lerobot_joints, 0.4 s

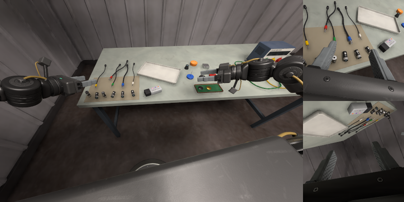R joints 7 75 10 121 -51 16 -93, 487 -362 192, 55 70 -45, -72 67 17, 72. L joints 63 56 -45 132 -59 -25 -67, 554 204 209, 70 -55 -47, -59 -81 7, 66. Torso joints 645. Camera 124 -15 532, 60 -13 -79, -21 -98 0
{"right_j1.pos": 6.9, "right_j2.pos": 74.7, "right_j3.pos": 9.9, "right_j4.pos": 120.9, "right_j5.pos": -51.5, "right_j6.pos": 15.9, "right_j7.pos": -92.7, "right_grip.pos": 65, "left_j1.pos": 62.9, "left_j2.pos": 56.0, "left_j3.pos": -44.6, "left_j4.pos": 131.5, "left_j5.pos": -59.2, "left_j6.pos": -25.3, "left_j7.pos": -67.2, "left_grip.pos": 60, "t1.pos": 645.4}

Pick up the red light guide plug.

{"right_j1.pos": 39.4, "right_j2.pos": 68.6, "right_j3.pos": -17.7, "right_j4.pos": 123.5, "right_j5.pos": -65.8, "right_j6.pos": 5.1, "right_j7.pos": -95.3, "right_grip.pos": 65, "left_j1.pos": 63.1, "left_j2.pos": 51.6, "left_j3.pos": -45.8, "left_j4.pos": 121.0, "left_j5.pos": -58.9, "left_j6.pos": -19.4, "left_j7.pos": -72.9, "left_grip.pos": 24, "t1.pos": 644.3}
